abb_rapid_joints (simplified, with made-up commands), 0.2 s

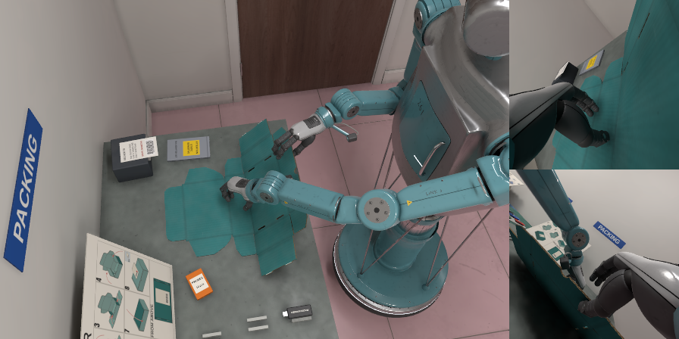R joints -5 2 -18 124 1 -40 -3, 464 -78 152, 59 20 -78, 74 26 62, 44, tips 15 17 125, 21 75 125, 4 75 125. L joints 60 -2 -67 38 51 -35 -11, 614 -22 21, 14 3 -99, -69 72 -7, 42, tips 15 -18 125, 21 -75 125, 4 -75 125. Torso joints 370. Base. Camera 647 649 1211, -7 -55 -84, -99 16 -2
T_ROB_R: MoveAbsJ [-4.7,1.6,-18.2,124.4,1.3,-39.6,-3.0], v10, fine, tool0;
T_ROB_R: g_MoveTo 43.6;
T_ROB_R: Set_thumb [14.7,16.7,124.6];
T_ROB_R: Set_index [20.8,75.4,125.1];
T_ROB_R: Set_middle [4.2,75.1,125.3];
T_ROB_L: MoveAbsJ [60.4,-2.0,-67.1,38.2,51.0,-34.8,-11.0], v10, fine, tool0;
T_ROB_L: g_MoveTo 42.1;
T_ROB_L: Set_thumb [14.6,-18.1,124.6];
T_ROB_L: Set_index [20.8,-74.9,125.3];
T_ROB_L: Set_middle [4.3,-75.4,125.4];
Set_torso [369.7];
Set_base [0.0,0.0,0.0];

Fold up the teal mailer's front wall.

T_ROB_R: MoveAbsJ [-4.6,5.8,-20.8,124.4,-2.4,-38.0,4.2], v100, fine, tool0;
T_ROB_R: g_MoveTo 39.8;
T_ROB_R: Set_thumb [14.7,20.6,124.6];
T_ROB_R: Set_index [20.7,75.6,125.1];
T_ROB_R: Set_middle [4.2,75.6,125.1];
T_ROB_L: MoveAbsJ [59.5,-2.3,-66.9,36.7,51.8,-32.7,-12.6], v40, fine, tool0;
T_ROB_L: g_MoveTo 26.9;
T_ROB_L: Set_thumb [17.0,-25.2,124.1];
T_ROB_L: Set_index [20.8,-75.1,125.3];
T_ROB_L: Set_middle [4.3,-75.6,125.4];
Set_base [0.1,0.1,0.0];
